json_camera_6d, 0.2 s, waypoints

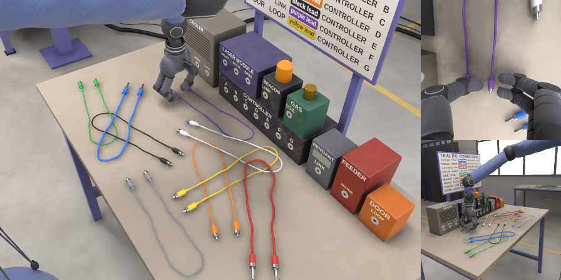R -108 -159 1374, -2 64 77, -73 52 -45, 25, tips 0 -25 158, 15 23 160, -15 23 160. Base. Camera 874, 0 -71 -70
{"arm": {"position": [-0.108, -0.159, 1.374], "rotation": [0.687, 0.568, -0.453, -0.726, 0.521, -0.448], "gripper": 0.025, "thumb": [0.000, -0.025, 0.158], "index": [0.015, 0.023, 0.160], "middle": [-0.015, 0.023, 0.160]}, "base": [0.000, 0.000, 0.000]}

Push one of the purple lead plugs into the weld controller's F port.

{"arm": {"position": [-0.108, -0.156, 1.377], "rotation": [0.687, 0.568, -0.454, -0.727, 0.521, -0.447], "gripper": 0.025, "thumb": [0.000, -0.025, 0.158], "index": [0.015, 0.023, 0.160], "middle": [-0.015, 0.023, 0.160]}, "base": [0.000, 0.000, 0.000]}
